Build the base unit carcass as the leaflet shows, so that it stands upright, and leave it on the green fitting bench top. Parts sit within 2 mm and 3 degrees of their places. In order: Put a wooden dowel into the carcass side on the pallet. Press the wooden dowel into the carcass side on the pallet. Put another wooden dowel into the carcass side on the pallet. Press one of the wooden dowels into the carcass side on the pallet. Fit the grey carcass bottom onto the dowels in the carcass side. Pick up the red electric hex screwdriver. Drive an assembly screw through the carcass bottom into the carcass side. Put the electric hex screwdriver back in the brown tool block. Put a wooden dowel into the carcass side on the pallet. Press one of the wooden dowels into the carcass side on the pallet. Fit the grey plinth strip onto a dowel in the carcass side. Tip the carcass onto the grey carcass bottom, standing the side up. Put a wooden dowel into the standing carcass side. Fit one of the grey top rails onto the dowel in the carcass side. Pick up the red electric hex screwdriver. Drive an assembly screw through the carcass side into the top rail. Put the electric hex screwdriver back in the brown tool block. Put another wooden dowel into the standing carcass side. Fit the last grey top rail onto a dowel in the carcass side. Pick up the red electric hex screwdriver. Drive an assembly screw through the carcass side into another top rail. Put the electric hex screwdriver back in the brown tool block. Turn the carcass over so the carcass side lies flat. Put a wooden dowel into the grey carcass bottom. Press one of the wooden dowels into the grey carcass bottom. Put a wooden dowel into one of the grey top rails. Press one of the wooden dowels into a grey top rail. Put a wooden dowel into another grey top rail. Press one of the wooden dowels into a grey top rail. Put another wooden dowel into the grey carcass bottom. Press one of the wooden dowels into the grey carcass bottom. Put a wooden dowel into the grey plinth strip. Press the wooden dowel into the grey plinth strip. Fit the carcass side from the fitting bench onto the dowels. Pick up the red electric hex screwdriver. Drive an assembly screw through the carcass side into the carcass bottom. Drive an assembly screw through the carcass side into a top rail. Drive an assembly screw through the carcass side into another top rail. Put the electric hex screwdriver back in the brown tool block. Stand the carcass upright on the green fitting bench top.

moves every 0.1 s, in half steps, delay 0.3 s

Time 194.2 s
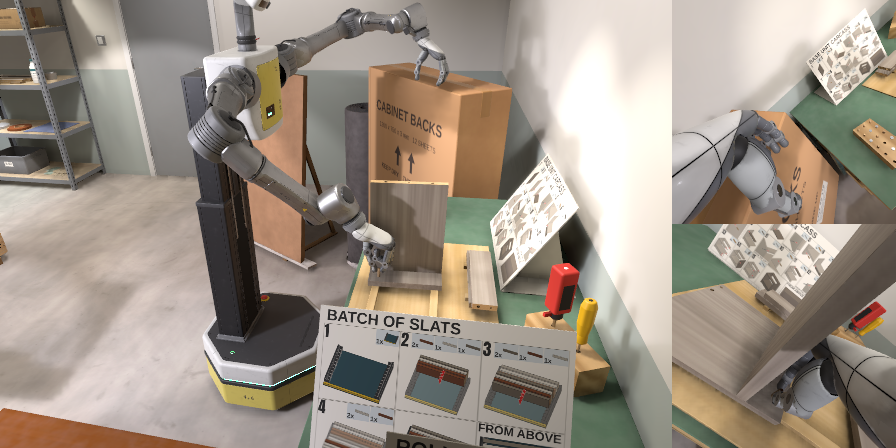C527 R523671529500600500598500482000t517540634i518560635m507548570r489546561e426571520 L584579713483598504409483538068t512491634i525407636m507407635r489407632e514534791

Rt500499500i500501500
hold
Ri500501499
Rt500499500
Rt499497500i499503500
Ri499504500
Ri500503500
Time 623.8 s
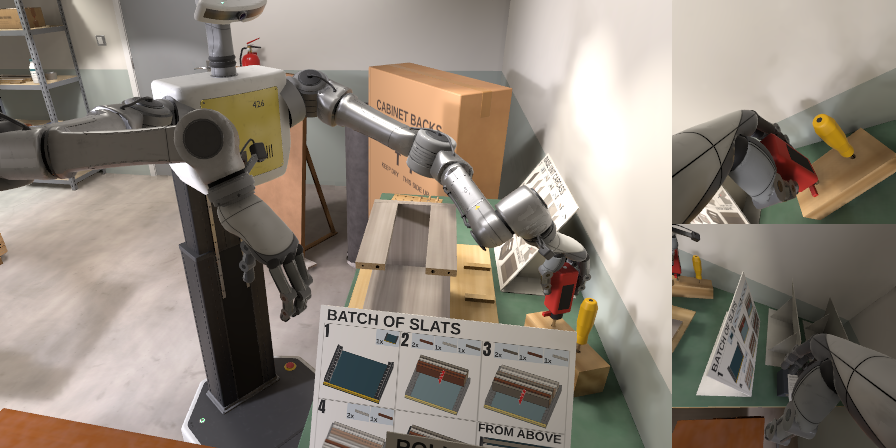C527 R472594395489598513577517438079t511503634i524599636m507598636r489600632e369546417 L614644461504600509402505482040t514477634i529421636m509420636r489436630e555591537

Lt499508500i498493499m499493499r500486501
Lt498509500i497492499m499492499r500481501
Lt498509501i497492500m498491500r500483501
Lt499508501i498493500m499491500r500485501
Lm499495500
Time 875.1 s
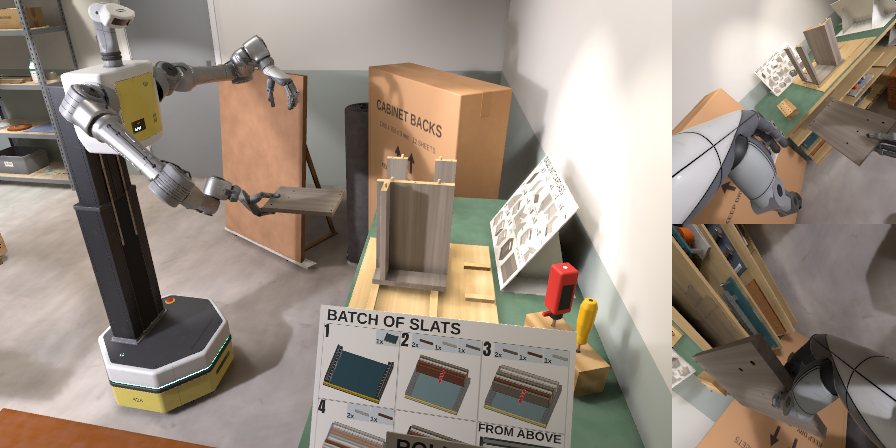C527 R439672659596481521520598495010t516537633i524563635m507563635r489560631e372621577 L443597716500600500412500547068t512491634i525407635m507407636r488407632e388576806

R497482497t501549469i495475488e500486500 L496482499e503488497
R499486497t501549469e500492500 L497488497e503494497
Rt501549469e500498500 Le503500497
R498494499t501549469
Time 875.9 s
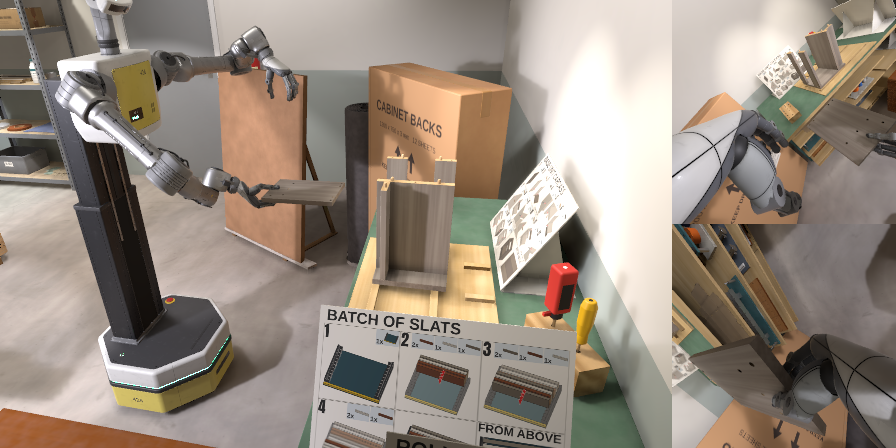C527 R439666659596482521520598495010t516537633i526563635m507563635r489561631e372615577 L443591716500600500412500547068t512491634i525407635m507407636r488407632e388571806

R497488497512508502500t501549469 L508470490500516500500t501493500i500507500m500507500r500506500
R500482494521516508500t502549469 L517454483500528500500t502490500i500510500m500510500r500509500
R501476492528520511500t502549469 L526440476500538500500t502489500i500511500m500511500r500511500
R501474492531522514500t502549469 L531432476501542498500t502490501i500511500m500511500r500511500
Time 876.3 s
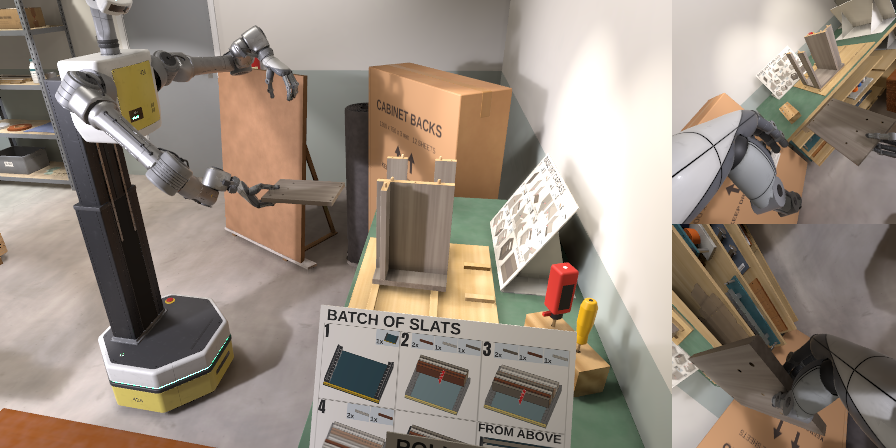C527 R439666659597483520518598497010t516537633i526563635m507563635r489561631e372615577 L444589716500600500413500550064t512489634i525409635m507409636r488408632e389570805

R499474491533522515500t502549469 L532430474499542497500t501492501i500505500m500506500r500505500
R501474492533522515500t502549469 L531438476498542499500t500498500i500505500m500505500r500505500
R501472492532522512500t502549469 L531450476500544500500i500501500m500501500
R501472492531522514500t502549469 L532464474501544498500t500495498i500505499m500503499
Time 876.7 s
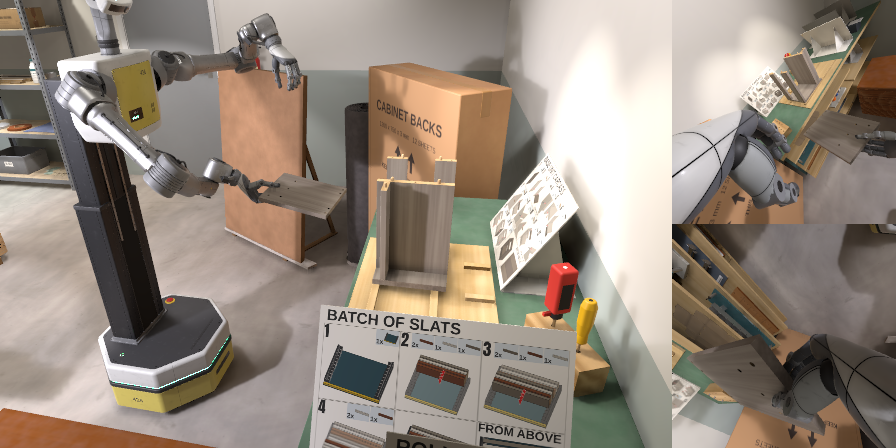C527 R440662657600493502507598517010t516537633i526563635m508563635r489561631e370617575 L451577711500600500432500573038t514477634i525422635m507422636r488421632e397565798

R501472492531522514500t502549469 L532478474501542498500t500499500i500501500m500501500
R501472492531522514500t502549469 L531492476500542500500t500498500i500501500m500501500
R502472490531522514500t502549469r500493497 L531504476500544500500t500493499i499504499m500502499
R502474490531522514500t502549469 L529510475499542497500t500500501i500499500m500499500
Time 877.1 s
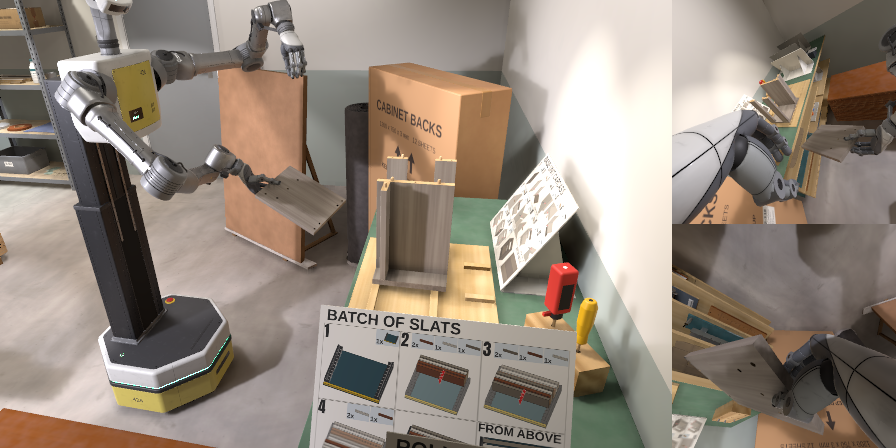C527 R441658654598509484498591541010t516537633i526563635m508563635r489562631e368618574 L458567706500600500460500591031t515473634i525426635m507425635r489424632e406563787

R502474490531522514500t502549469 L527510474501540498500t500502500i500499500m500499500
R502472490528522515500t502549469 L523506479501534498500t499504501
R504470489530522516500t502549469 L515504484500524500500
R504470489531522514500t502549469 L506502490500514500500
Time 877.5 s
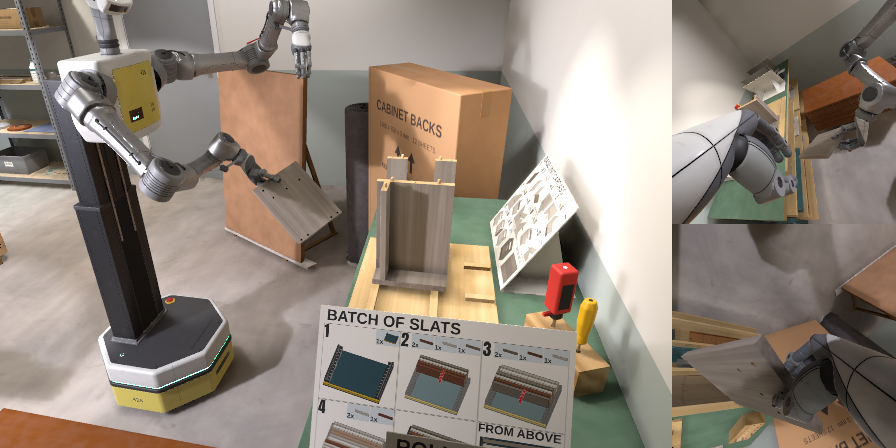C527 R442654652592528473495578563010t516537633i527563635m508563635r489562632e367618572 L466569701500600500491500600028t515470634i525427635m507426635r489425632e414564775

R502472490531522514500t502549469 L500498496501506498500
R502472490530522516500t502549469 L496496499
R502472488530524516500t502549469
R503472486530524516500t502549469 L496498499
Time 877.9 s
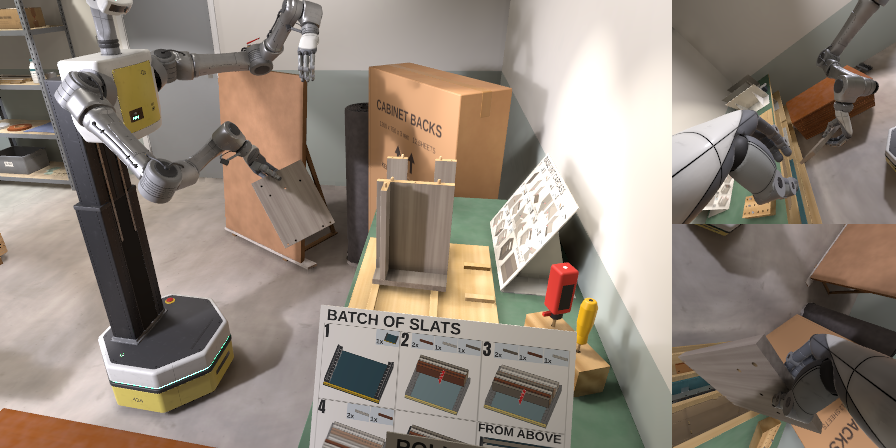C527 R443649649581548467498559580010t516537633i527563635m508563635r489562632e366618571 L470570698500600499508501600032t515473634i525426635m507425635r489425632e416563770

R505474487530522516500t502549469m498486493
R505474487533522515500t502549469
R504472484533522515500t502549469
R502470484533520515500t502549469
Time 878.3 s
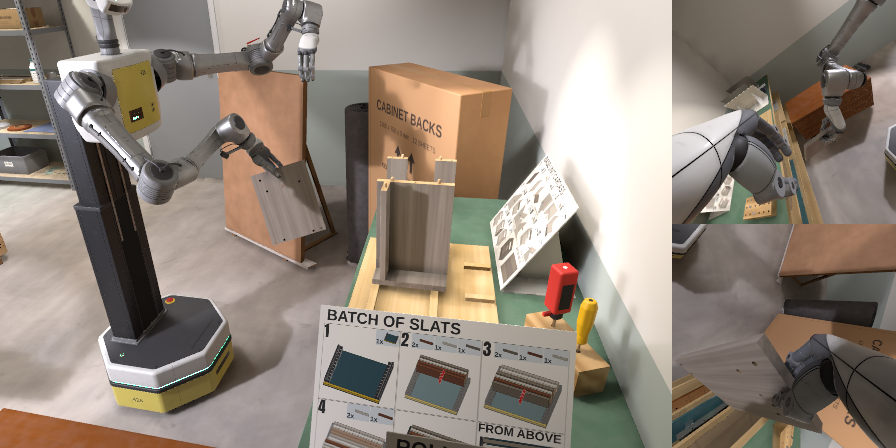C527 R443645647567567468506538592010t516537633i527563635m508563635r489563632e364619570 L470570698500600500508500600032t515473634i525426635m507425635r489425632e416563769

R503470482535518514500t502549469
R504468478537516510500t502549469r501491497
R505466476538512506500t502548469
R503464475542510501500t502548469
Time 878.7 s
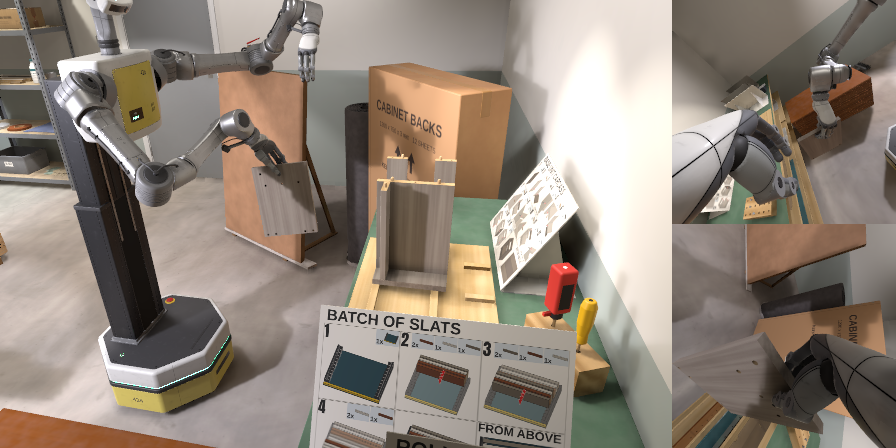C527 R444640644553582478518515597010t516538633i527563635m507563635r489563632e361620567 L470570698500600500508500600032t515473634i525426635m507425635r489425632e416563770

R502464473544506498500t502548470i494474488r500490496
R502464473543502495500t502547470i494473487
R502464473542500491500t502547470m499484492
R503464471541500488500t501546471i496470485
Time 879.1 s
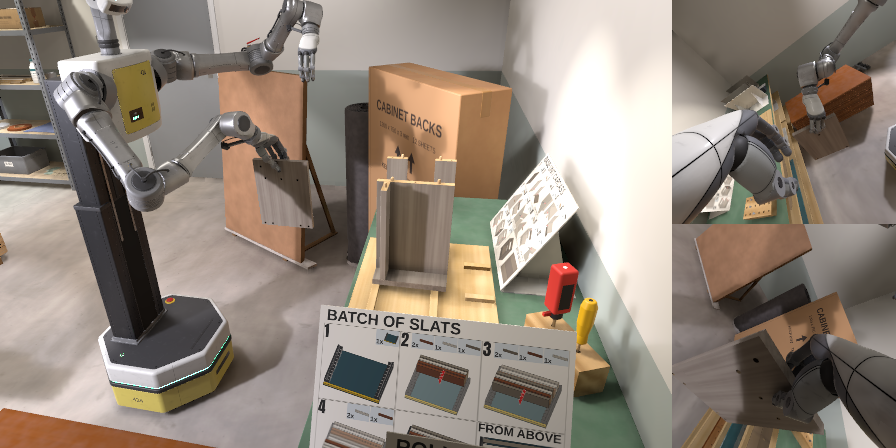C527 R446634640547588501526485595009t517538633i527564635m507564636r490564632e353623562 L470570698500600500508500600032t515473634i525426635m507425635r489425632e416563770

R500466472542498486500t501545472i496469484
R500466472543498484500t501545472
R502466473541498482500t501545472
R504466474541496482500t501545472i494470485m499483491r500488495
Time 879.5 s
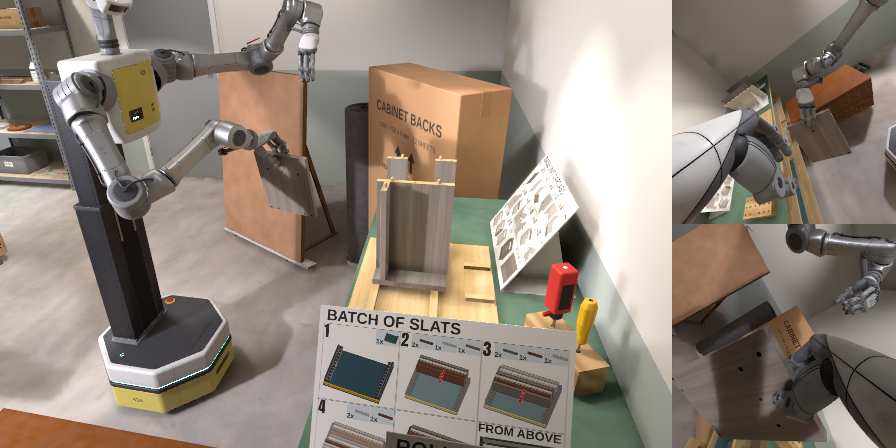C527 R447626635553580528524454586009t517540632i524565636m507564636r490563632e344626557 L470570698500600500508500600032t515473634i525426635m507425635r489425632e416563770

R504466474543496484500t501544473i494470485e483528521
R503466475543496484500t501544473
R502468477543496484500t501544473
R502468479543496484500t501544473
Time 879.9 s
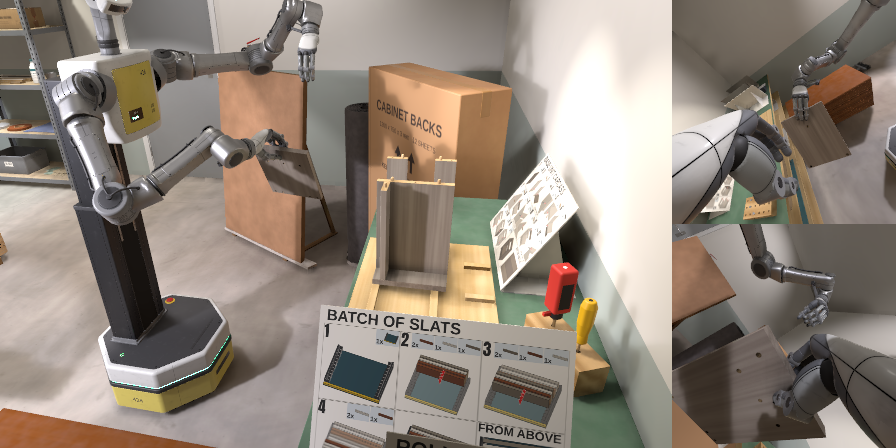C527 R449619630561561551515428568009t517540632i526565636m507565636r490565633e337631558 L470570697500600500508500600032t515473634i525426635m507425635r489425632e416563770

R502468479543496484500t501544473
R502468479544496485500t501544474
R503468480545496483500t500544474
R503470482543496482500t500544474r499486494
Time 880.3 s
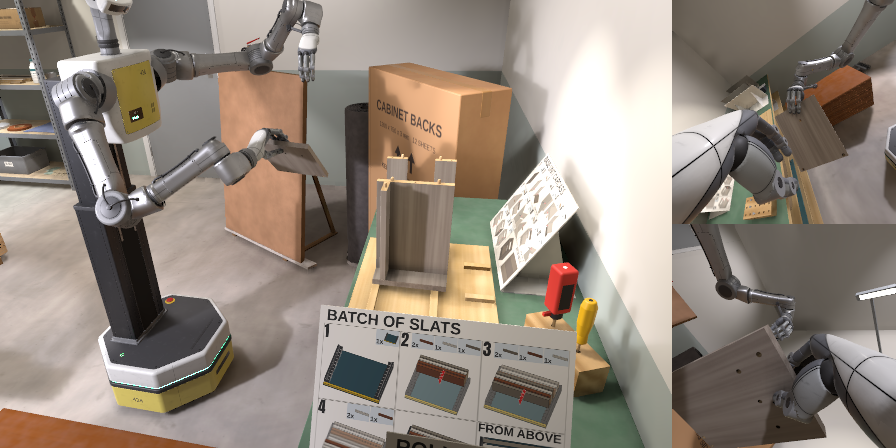C527 R450611625565535568504410542009t517540632i526565636m507565636r490565633e336640570 L470570697500600500508500600032t515473634i525426635m507425635r489425632e416563770

R504470484543496482500t500543474m498482490
R504470484543496484500t500543474
R503470486543494484500t500543474
R502472490537494487500t500543475
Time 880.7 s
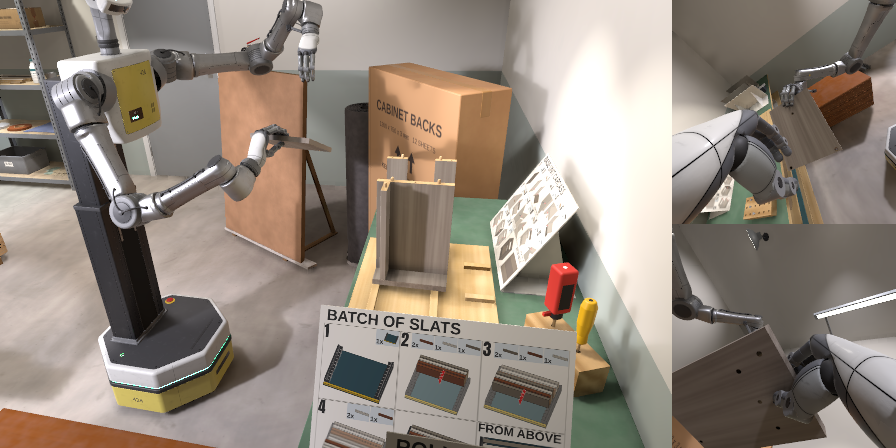C527 R452604620566504575493401512009t517540632i526565636m507565637r489566633e339646586 L470570697500600500508500600032t515473634i525426635m507425635r489425632e416563769

R502478494528496489500t500543475
R499484497518498492500t500543475i495469484
Rt500543475
Rt500542475i495469484r500485494
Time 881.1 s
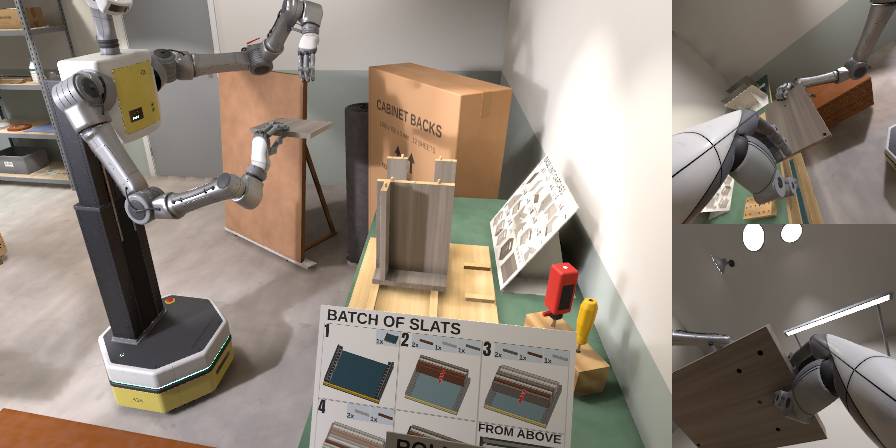C527 R453598616563478574483403485009t517540632i526565636m506565637r489565633e345647597 L470570698500600500508500600032t515473634i525426635m507425635r489425632e416563770

R497496501504498500500t499542476r500486494
R497496501506500500500t499542476
R496496500506500500500t499542476m499481490
Rt499542476
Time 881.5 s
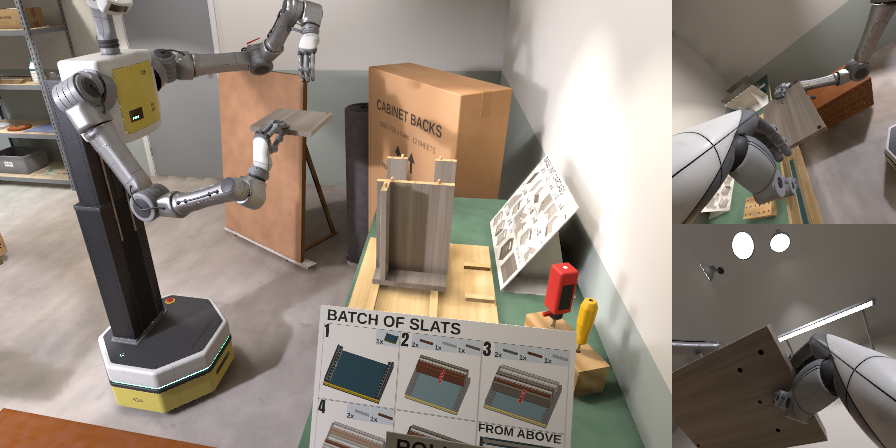C527 R453596616562473574481404481009t517540632i525566636m506565637r489565633e346647598 L470570698500600500508500600032t515473634i525426635m507425635r489425632e416563770

Rt499542476
R496494499505500498500t499542476
R496492499t499542476m502481489
R497476501503500497500t498542476r501486493
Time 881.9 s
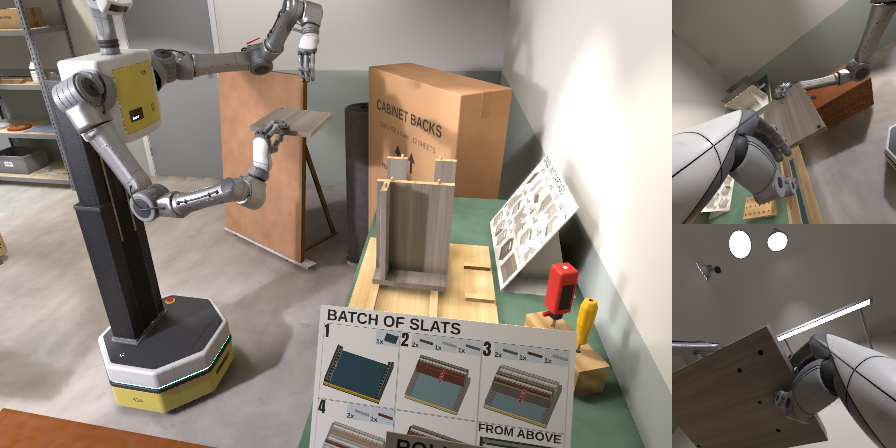C527 R453596616562473573482404479009t517540632i525565636m504565636r488565633e345647599 L470570698500600500508500600032t515473634i525426635m507425635r489425632e416563770

R497458501502500494500t498542476e515488489
R497446501504500491500t498542477e520486488
R496446500504500491500t498541477e524486499
R496452499503500493500t498541477e522488504
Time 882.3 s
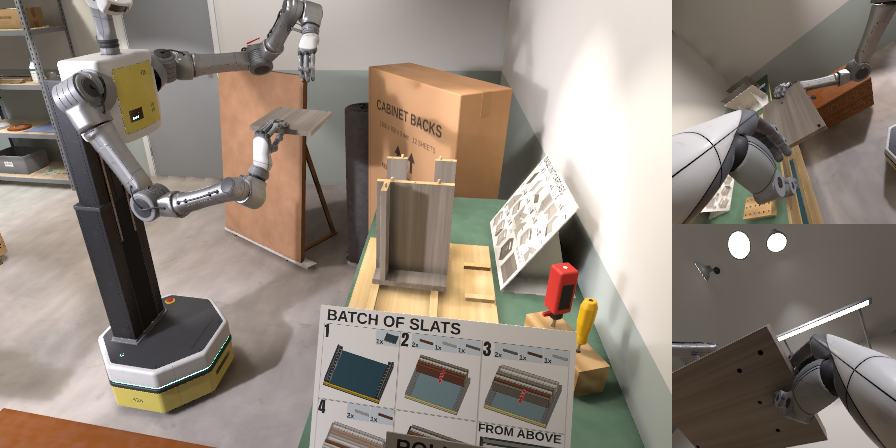C527 R453593617562472573481404479009t517540632i525565636m507565636r489565633e346646598 L470570698500600500508500600032t515473634i525426635m507425635r489425632e416563770

R498460499503502493500t498541477e519488505
R497478501t498541477e513492505
R496490500t498541477e508496507
Rt498541477e508498507
